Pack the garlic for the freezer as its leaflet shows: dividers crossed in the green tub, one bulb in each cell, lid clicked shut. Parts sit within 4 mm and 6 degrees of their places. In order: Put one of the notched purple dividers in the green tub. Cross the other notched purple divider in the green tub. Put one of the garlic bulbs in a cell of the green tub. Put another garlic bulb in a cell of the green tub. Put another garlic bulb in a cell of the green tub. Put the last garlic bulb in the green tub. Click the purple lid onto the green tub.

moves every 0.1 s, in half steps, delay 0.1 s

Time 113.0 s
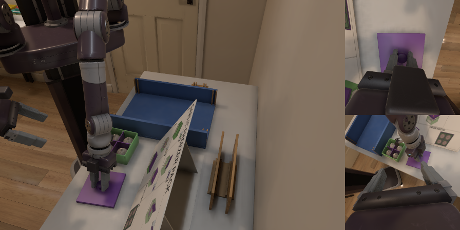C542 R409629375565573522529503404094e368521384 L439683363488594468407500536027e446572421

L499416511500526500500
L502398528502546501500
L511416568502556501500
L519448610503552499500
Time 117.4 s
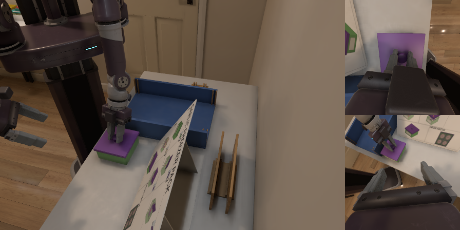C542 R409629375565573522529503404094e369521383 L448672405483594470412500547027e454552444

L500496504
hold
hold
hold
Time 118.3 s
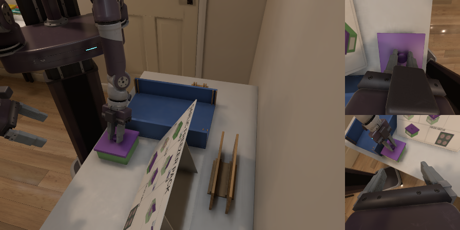C542 R409629376565573522529503404094e368521384 L448672405484594470412500547027e454552444

hold
hold
L499498502
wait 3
L501498503500500500533
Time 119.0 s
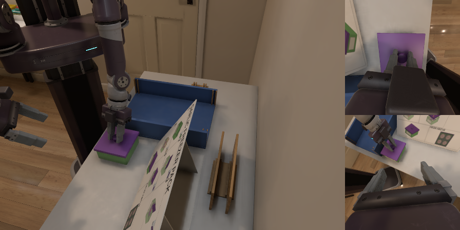C542 R409629375564573522529503404094e368521384 L448672405484594470412500547027e453552444

hold
hold
L499500502
L499498502
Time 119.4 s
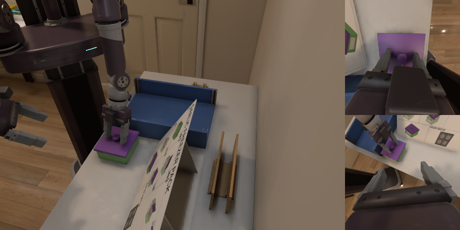C542 R409629375565573522529503404094e368521384 L448672405484594470412500547060e454552444

L501478503
L501454503
L501426503
L499408502
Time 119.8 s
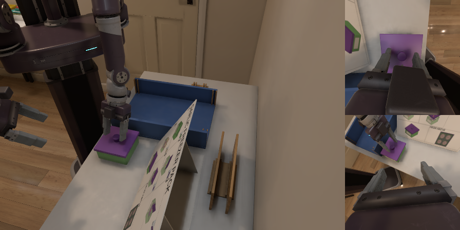C542 R409629375565573522529503404094e368521384 L448666405484594470412500547060e453548445

L499402502
L499406502
L501424503
L501446503
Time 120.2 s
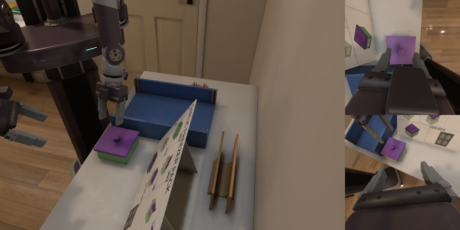C542 R409629375565573522529503404094e368521383 L448646405484594469412501547060e453529448

L498470504
L498488504
hold
hold
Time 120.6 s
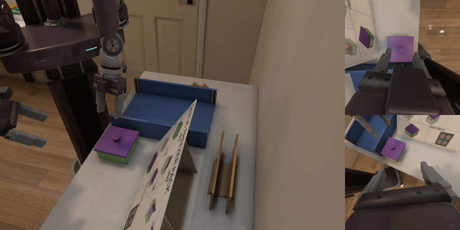C542 R409629375565573522529503404094e368521383 L448641405484594470412500547060e453522449

hold
hold
hold
hold
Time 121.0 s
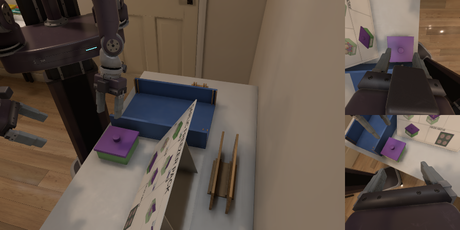C542 R409629375565573522529503404094e368521384 L448641405484594470412500547060e453522449

hold
hold
hold
hold
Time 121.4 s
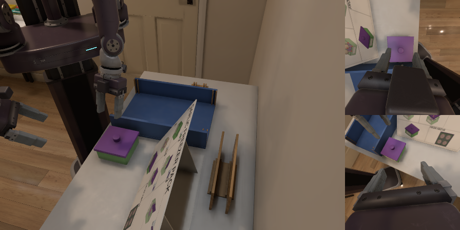C542 R409629375565573522529503404094e368521384 L448641405484594470412500547060e453522449

done
